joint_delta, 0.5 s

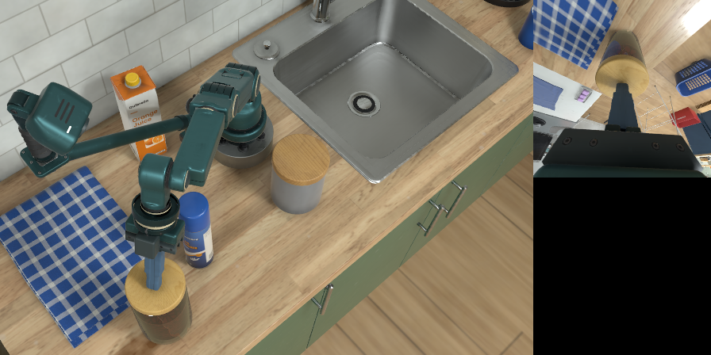R joints 52 44 35 -2 81 6, 231 -373 193, 17 -28 -94, 85 53 0, 0. Camera 618 -507 1133, -38 37 -85, 65 76 3

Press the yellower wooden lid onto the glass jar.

R500525437501543498500
